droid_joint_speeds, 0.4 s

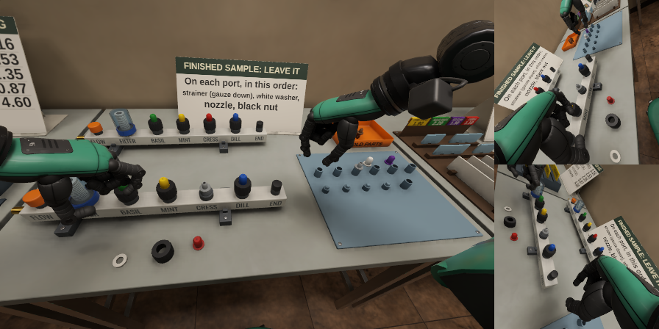R joints 68 105 -41 138 107 -60 3, 368 -259 171, -1 0 -100, 82 57 0, 13, tips 15 27 124, 15 66 126, 7 43 74, -10 40 66, -22 39 59. L joints 127 70 -107 133 107 -53 -4, 379 105 143, 0 -2 -100, -42 91 -2, 24, tips 16 -21 106, 16 -75 107, 6 -43 74, -9 -40 66, -21 -39 59. Torso joints 221. Base. Head -19 36. Camera 149 -28 409, 67 -26 -69, -32 -95 5

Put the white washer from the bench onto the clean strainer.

[0.01, -0.01, -0.01, 0.00, 0.00, -0.01, 0.00, 0.86, 0.000, 0.000, 0.000, 0.000, 0.000, 0.000, 0.000, 0.000, 0.000, 0.000, 0.000, 0.000, 0.000, 0.000, 0.000, -0.20, 0.37, -0.08, 0.10, -0.06, -0.01, -0.42, 0.77, 0.000, 0.001, 0.000, 0.001, 0.006, 0.000, 0.003, 0.000, -0.001, -0.002, 0.000, 0.001, -0.001, -0.003, 0.000, 0.000, 0.000, 0.000, 0.000, 0.00, 0.00]
